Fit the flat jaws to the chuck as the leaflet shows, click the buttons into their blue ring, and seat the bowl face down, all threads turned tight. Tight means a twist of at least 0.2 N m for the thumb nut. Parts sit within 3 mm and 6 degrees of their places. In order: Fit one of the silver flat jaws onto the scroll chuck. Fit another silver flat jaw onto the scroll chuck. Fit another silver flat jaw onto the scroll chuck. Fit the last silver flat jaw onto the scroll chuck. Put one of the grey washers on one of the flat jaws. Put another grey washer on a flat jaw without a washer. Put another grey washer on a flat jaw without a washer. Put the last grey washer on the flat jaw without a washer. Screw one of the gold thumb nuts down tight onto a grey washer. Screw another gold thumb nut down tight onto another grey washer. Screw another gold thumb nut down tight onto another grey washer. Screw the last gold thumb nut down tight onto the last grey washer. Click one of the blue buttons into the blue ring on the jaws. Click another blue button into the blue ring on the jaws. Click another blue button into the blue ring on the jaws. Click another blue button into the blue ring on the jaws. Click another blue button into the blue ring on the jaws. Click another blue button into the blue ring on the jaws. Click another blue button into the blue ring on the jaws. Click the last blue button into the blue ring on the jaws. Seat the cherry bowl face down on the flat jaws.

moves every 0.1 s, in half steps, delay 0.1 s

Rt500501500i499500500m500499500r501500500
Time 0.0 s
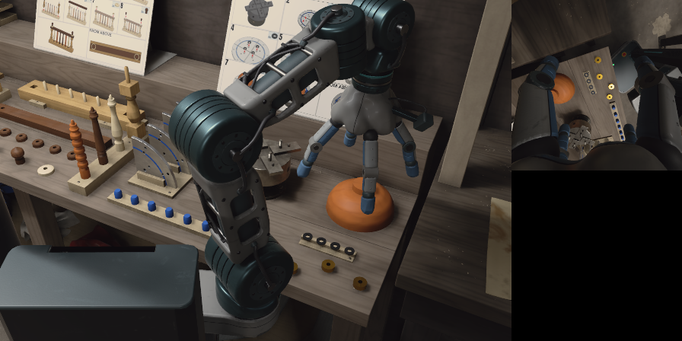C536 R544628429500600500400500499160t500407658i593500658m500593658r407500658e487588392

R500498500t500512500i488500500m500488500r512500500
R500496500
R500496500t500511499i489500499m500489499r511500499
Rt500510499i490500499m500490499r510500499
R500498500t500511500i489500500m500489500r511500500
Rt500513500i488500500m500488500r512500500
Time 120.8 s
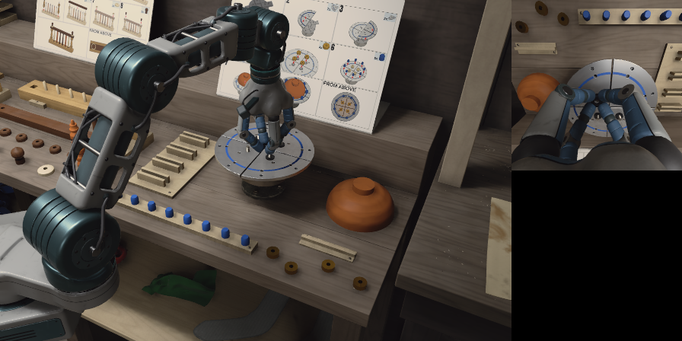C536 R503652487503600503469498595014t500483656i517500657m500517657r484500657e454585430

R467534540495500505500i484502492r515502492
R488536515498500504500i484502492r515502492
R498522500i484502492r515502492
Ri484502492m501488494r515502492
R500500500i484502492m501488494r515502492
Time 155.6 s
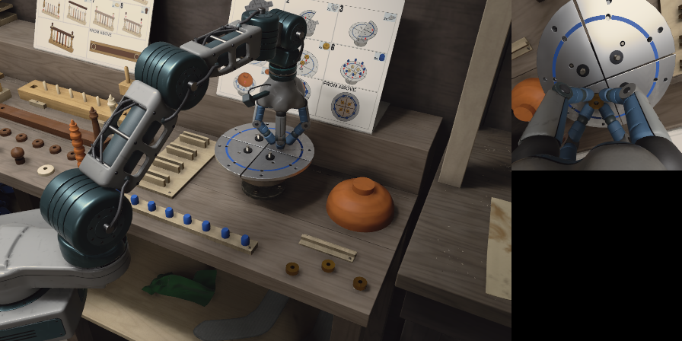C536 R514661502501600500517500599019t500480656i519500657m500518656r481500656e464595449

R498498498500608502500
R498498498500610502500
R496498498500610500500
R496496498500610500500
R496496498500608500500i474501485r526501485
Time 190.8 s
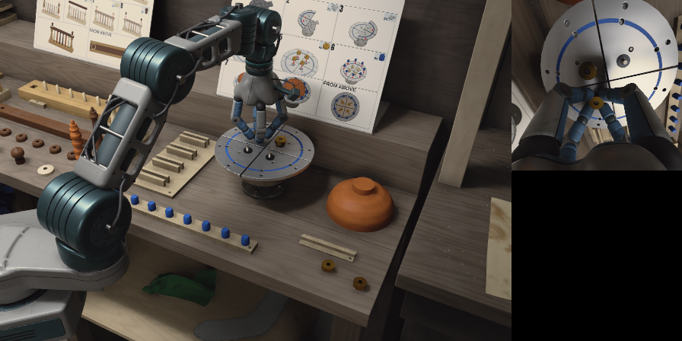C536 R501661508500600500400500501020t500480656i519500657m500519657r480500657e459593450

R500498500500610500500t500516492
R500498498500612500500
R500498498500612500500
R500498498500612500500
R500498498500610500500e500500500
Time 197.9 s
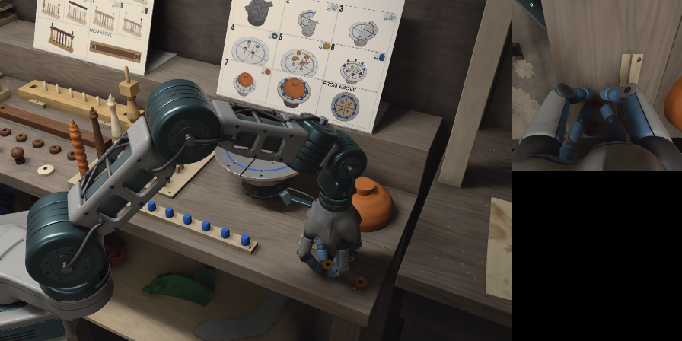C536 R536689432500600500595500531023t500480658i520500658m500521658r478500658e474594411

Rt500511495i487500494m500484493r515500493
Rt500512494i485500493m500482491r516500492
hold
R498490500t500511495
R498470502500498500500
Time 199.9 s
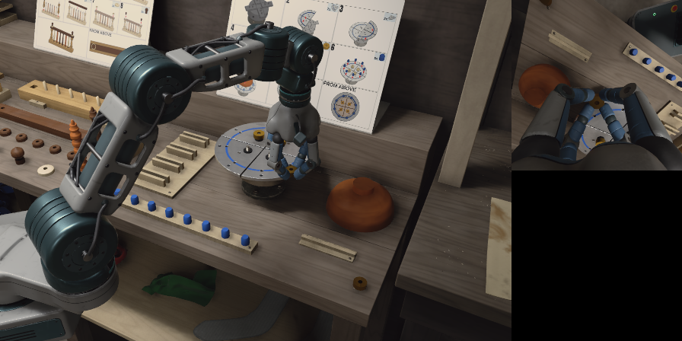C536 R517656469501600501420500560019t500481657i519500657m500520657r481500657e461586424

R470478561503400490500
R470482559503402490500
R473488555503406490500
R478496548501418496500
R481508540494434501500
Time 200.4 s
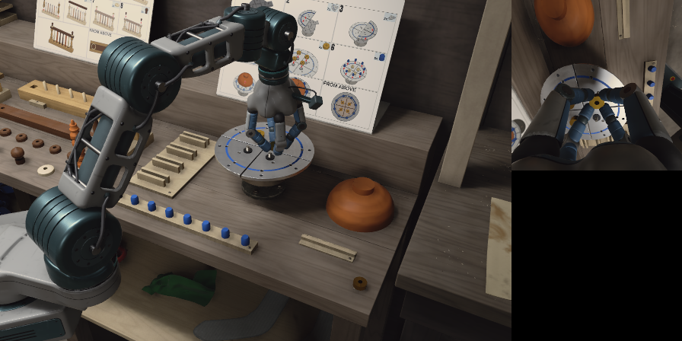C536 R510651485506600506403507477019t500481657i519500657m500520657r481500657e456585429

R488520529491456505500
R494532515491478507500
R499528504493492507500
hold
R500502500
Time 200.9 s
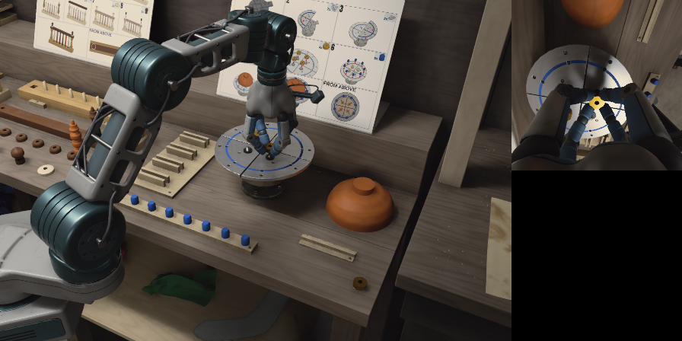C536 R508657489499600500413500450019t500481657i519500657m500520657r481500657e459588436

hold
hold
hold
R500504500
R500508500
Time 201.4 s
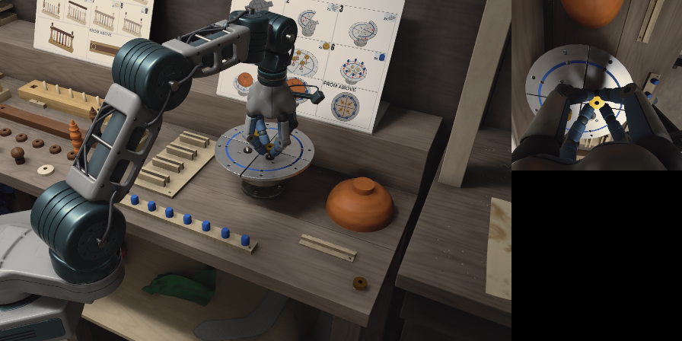C536 R508657489500600500413500450019t500481657i519500657m500520657r481500657e459588436

R502510500
R500508500
R500508500
R498508500
R500506500
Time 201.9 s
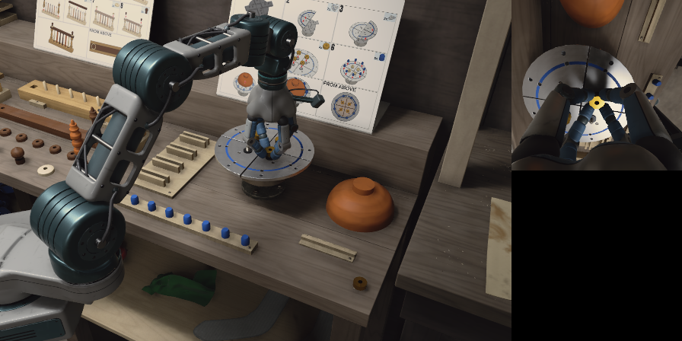C536 R508659490500600500413500451019t500481657i519500657m500520657r481500657e459589436

hold
hold
R500504498500546500500e500502498
R500504498500592500500
R500504498500614500500
R500504498500616500500e498496500
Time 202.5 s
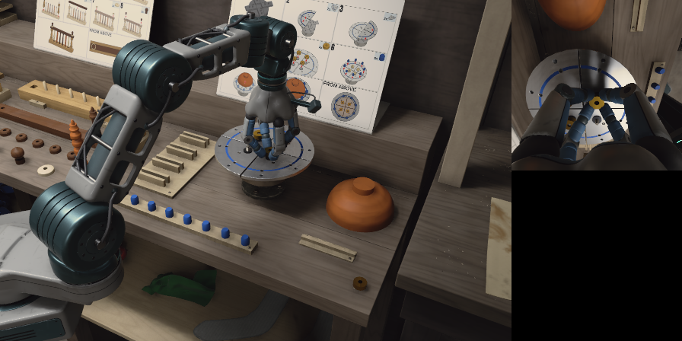C536 R508660489500600500402500479019t500481657i519500657m500520657r481500657e459589436

R498504498500616500500
R498504498500616500500
R498504498500616502500
R498504498500616502500e500498500
R498504498500616502500
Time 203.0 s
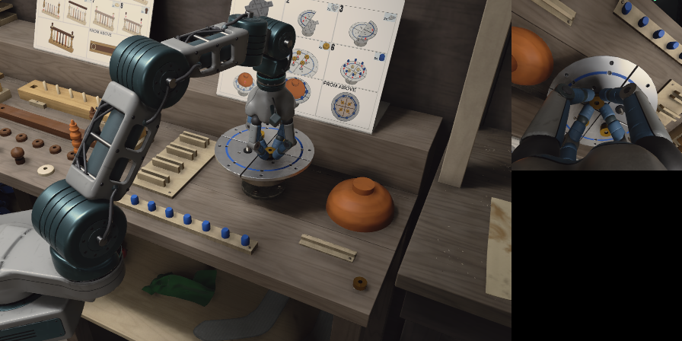C536 R508660489501600501432500573019t500481657i519500656m500520657r481500657e458587436

R498504498500616500500
R498504498498616500500
R496504498500616502500t500511495i483500491m499481490
R496504498500616502500e500500500
R496504498500616502500
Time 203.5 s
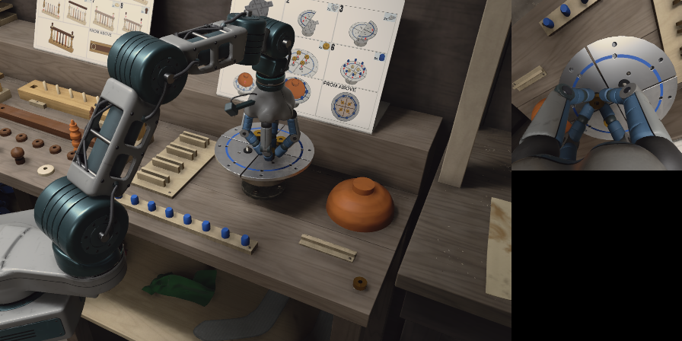C536 R507660489501600500529499596019t500482657i519500656m500520657r480500657e458585437

R496504499500616502500
R498504500500616502500
R498504500500616502500
R498504500500616500500
R498504500500616500500
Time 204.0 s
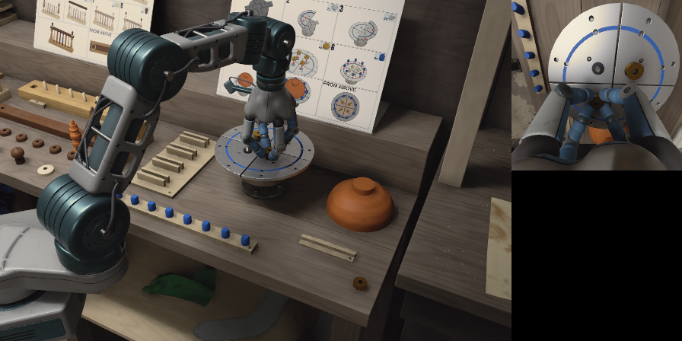C536 R507660490500600500597500524019t500482657i519500656m500520657r481500657e458585438

R498504500500616500500e500500502
R498504500500616502500
R498504500500616502500
R498504500500616500500
R498504500500616500500
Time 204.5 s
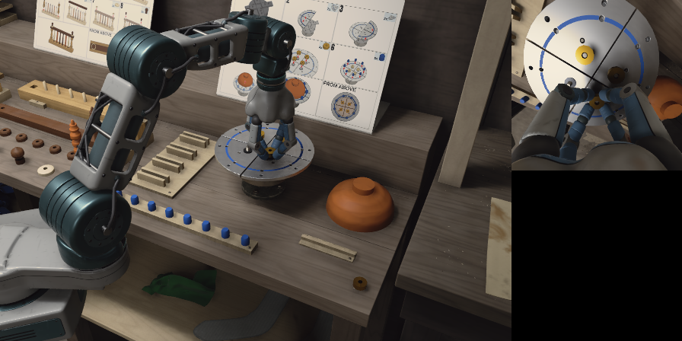C536 R507660490500600500570500429019t500481657i519500656m500520657r481500657e457584439

R500504500500616500500
R500504500500608500500
R500504500500570500500
Rm499480490
hold
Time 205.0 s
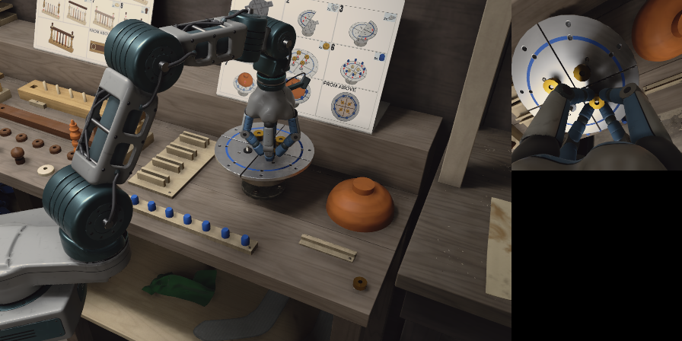C536 R508660490500600500487500401019t500481657i519500656m500520657r481500657e456582441

hold
R500500500
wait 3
R500502500t500507497i490500495m499488494r511500495
R500504500500498500500t500501499i498500499m500498499r502500499
R500504500500496500500t500498500i502500500m500502500r498500500
R500504500500488500500t500496500i504500500m500504500r496500500
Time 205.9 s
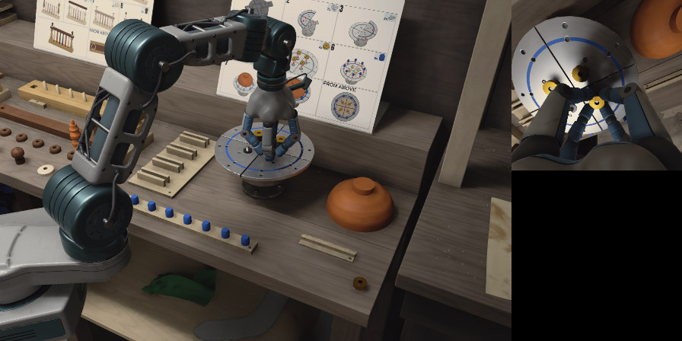C536 R508660490500600500486500401021t500480657i520500657m500521658r480500657e456582441

R498504500500456500500t500495500i505500500m500505500r495500500
R498502500500420500500
R500498498500398500500t500497500i502500500r498500500
R500498498500390500500
R500498498500388500500
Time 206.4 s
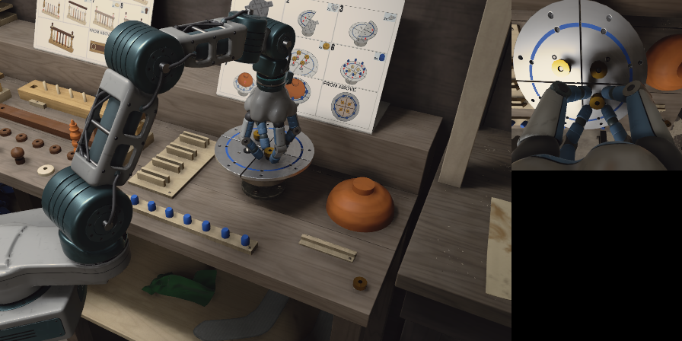C536 R507660489501600500544500410032t500475657i525500657m500526658r475500657e456583440

R500498500500386500500i501500501
R500500500500388500500r499500501
R500500500500388500500e507510493
R500500500498388500500
R500500498498388500500
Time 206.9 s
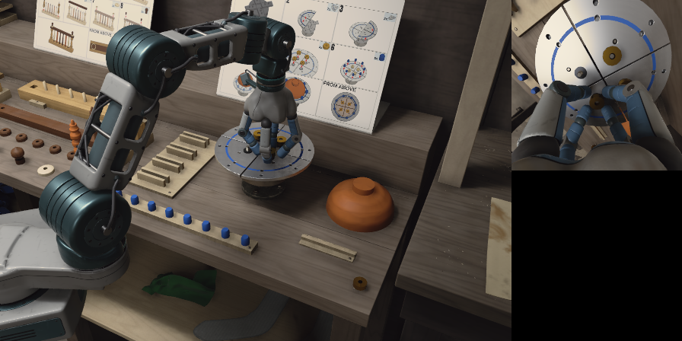C536 R507660489501600500600499491033t500474657i526500658m500526658r474500658e457584438

R500500502500388500500
R500500500500388500500
R500500498500388500500
R500500500498388500500
R500500502498388500500
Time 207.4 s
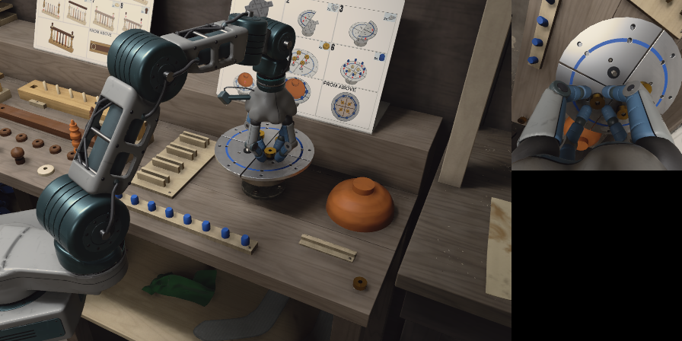C536 R507660489501600500561499580033t500474657i526500658m500526658r474500658e458585437

R500500500500388500500e506510497
R500500498500388500500
R500500498500388500500
R498500502498386500500
R498500502498386500500
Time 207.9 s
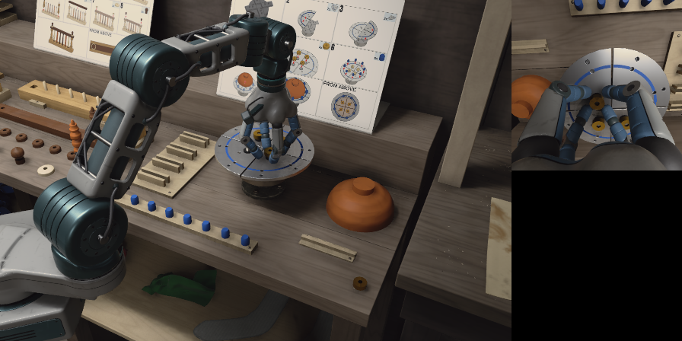C536 R507660489500600500464500593033t500474657i526500658m500526658r474500658e458587437

R500500500500388500500
R502500498500388500500
R500500500500388500500
R500500500500388500500e503510494
R500500500500388500500
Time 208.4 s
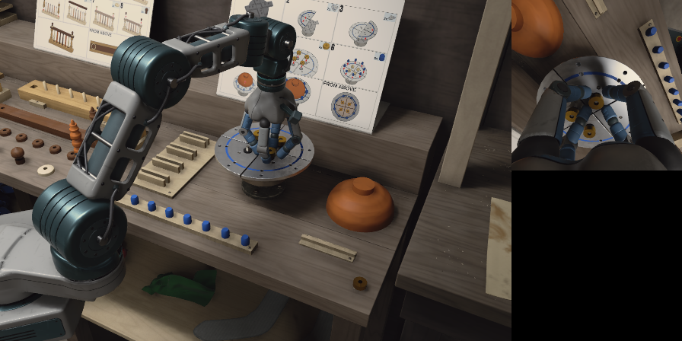C536 R507660490500600500402500518033t500474657i526500658m500526658r474500658e459587437

R500500498500396500500
R500500500500434500500
R500500500500474500500
hold
hold
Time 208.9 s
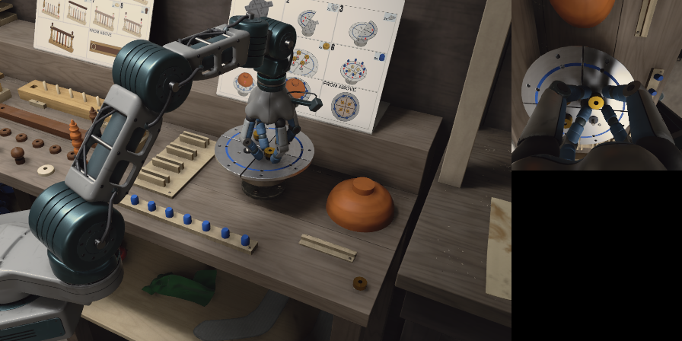C536 R507660489500600500409500459033t500474657i526500658m500526658r474500658e459589436

hold
R500500500500502500500t500505500i494500500m500494500r506500500
R500500500500504500500
R500500500500504500500t500505500i494500500r506500500
R498500500500504500500t500499500i494500500m500494500r506500500
R498500500500506500500t500501500i498500499m500498499r503500499
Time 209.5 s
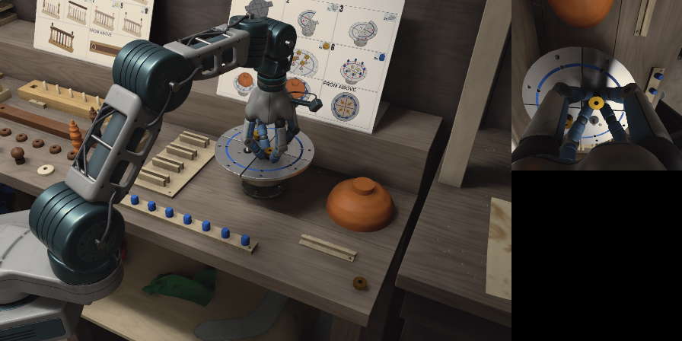C536 R507660489500600500408500461024t500478658i521500658m500521658r478500658e459589436

R500500500500512500500t500508496i488500494m500489494r513500494
R500500500500542500500t500514493i481500489m500482490r520500489
R500500500500578500500t500514493i480500489m500481490r520500489
R500498500500600500500i480500489m500481490r521500488
R500498500500608500500t500514493i478500488m500478488r523500487
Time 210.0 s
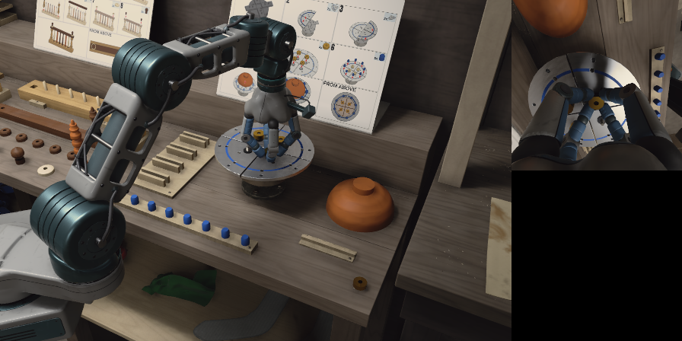C536 R507660489500600500400500500020t500480657i519500657m500519657r480500658e459588436

R500498500500612498500t500516492i475500486m500476486r525500485e498500502
R500498498500614498500i474500485m500475485r527500484
R500498498500612500500
R500498498500612502500t500516492
R500498498500612500500
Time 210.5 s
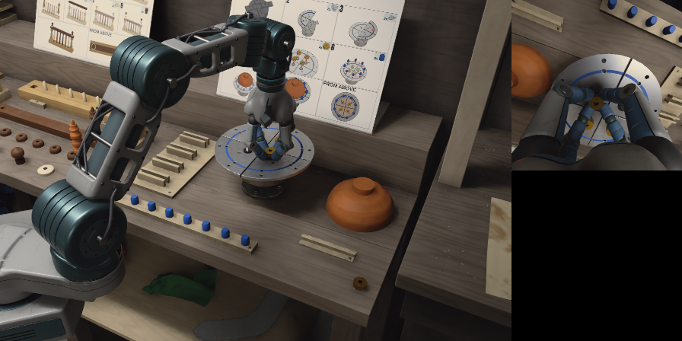C536 R507660490500600500446500584020t500480656i519500657m500519657r481500658e458587437

R500498498500612500500
R498498498500614500500
R498498498500614500500
R498496498500612500500
R498496498500612500500e498500498
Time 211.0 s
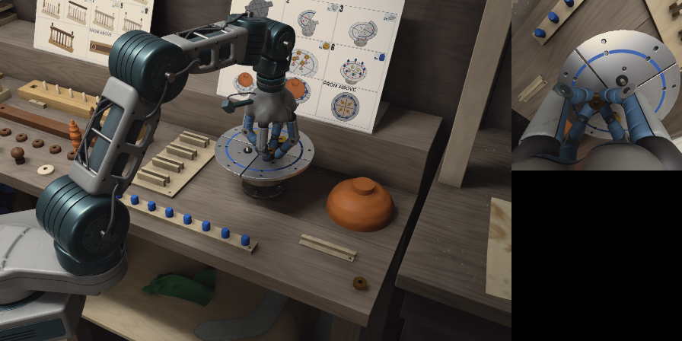C536 R507660490501600500544500590019t500480656i519500657m500519657r481500658e458585438

R498498498500612500500
R498496498502612500500
R498496498502612500500
R498496498500612500500
R498496498500612502500
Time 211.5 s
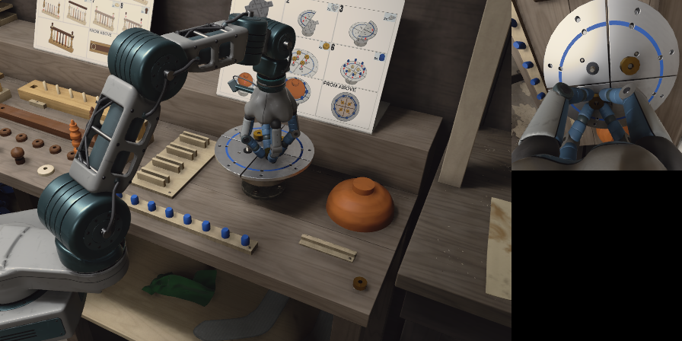C536 R508661490501600500599499511019t500480656i519500657m500519657r481500658e458585438

R498496498500612500500
R498496498500612500500
R496496498500612500500
R498496498502612500500
R498496500500612500500e496496501
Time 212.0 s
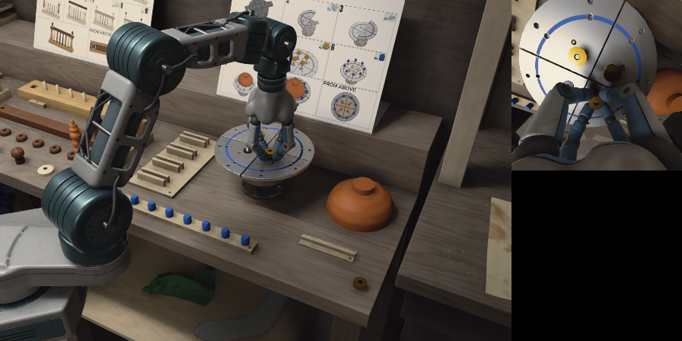C536 R508661489500600500561500421019t500480656i519500657m500519657r481500658e457583440

R498496500500612500500
R498496500500606500500
R498496500500568500500
R498496500500526500500
hold
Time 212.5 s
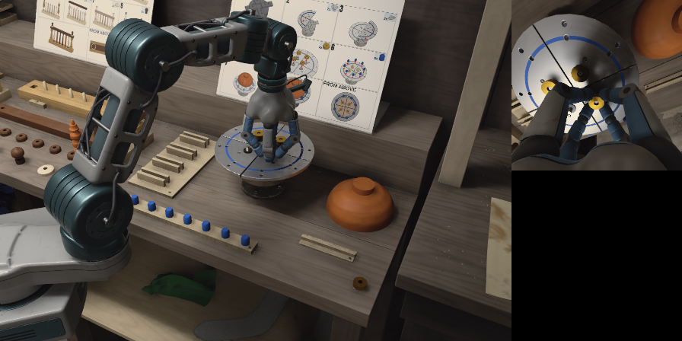C536 R508661489500600500485500401019t500480656i519500657m500518657r481500658e456582441

Rt500513494i477499487m500479488r524499486
Rt500515492i475499485m500477486r526499484
Rt500508496i487499493m500488494r514499493
R498496500500498500500t500501500i499500500m500499500r500500501
R498496500500496500500t500498500i502500500m500502500r498500500
R498496500500494500500t500496500i504500500m500504500r496500500
R498498500500472500500
R500500500500430500500
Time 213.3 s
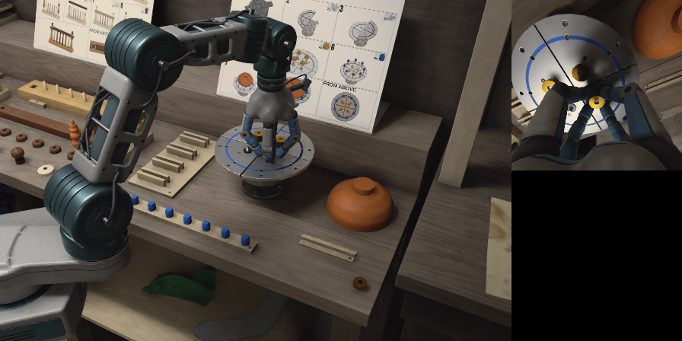C536 R507660489500600500488500401025t500477657i522500658m500521657r478500658e456582441

R502502498500398500500t500501500
R500502500500384500500t500500501i502500500m500502500r497500500e505510489
R500502500500380500500t500499501m500502500
R500500498500378500500m500502500
R500500500500378500500
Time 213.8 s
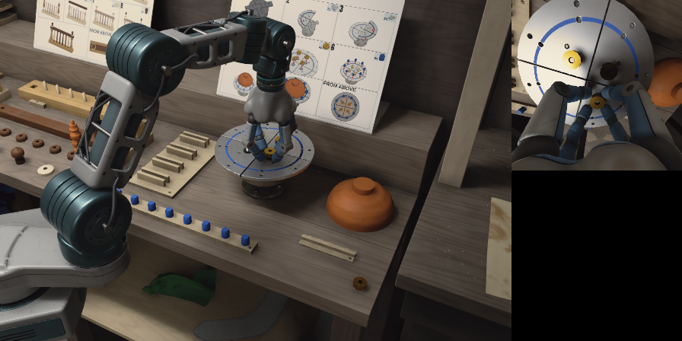C536 R507660489500600500567500426030t500476657i525500658m500524657r475500658e457583439

R498500502500378500500t500499500m500501500
R500500500500378500500
R500500498500378500500
R500500500500378500500
R500500500498380500500
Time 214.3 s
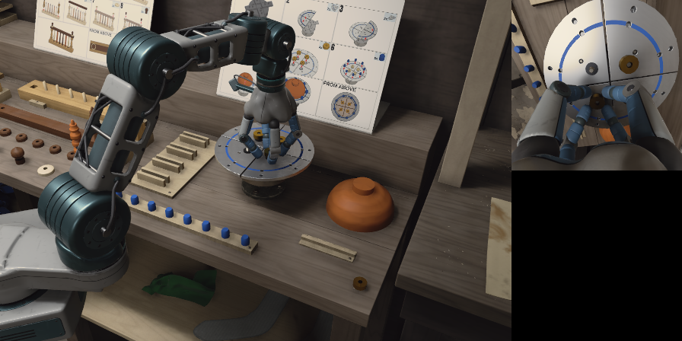C536 R507660489501600500596499526032t500474658i526500658m500526657r474500658e457584438

R500500500498380500500e504512497
R500500500500378500500
R500500498500378500500
R500500500500378500500
R500500502498378500500
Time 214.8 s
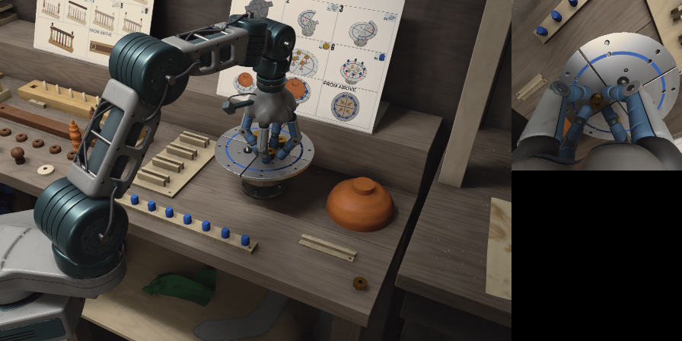C536 R507660489500600500520499598032t500474658i526500658m500526657r474500658e458586437

R500500500498380500500
R500500500500380500500
R500500500500378500500
R500500500500378500500
R500500500500378500500e502510496
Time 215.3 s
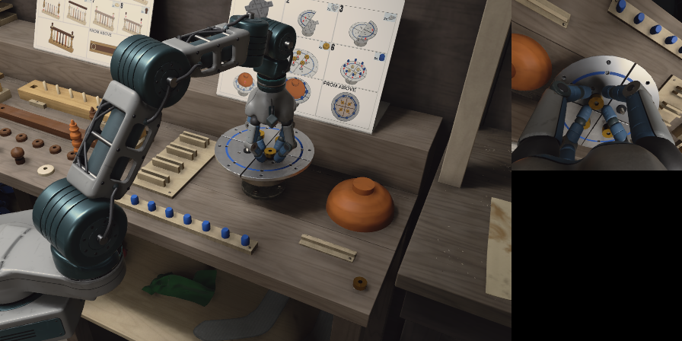C536 R507660489500600500422500563032t500474658i526500658m500526657r474500658e459587437

R500500500500378500500
R500500498500378500500
R500498500500406498500
R500500502500452498500
hold
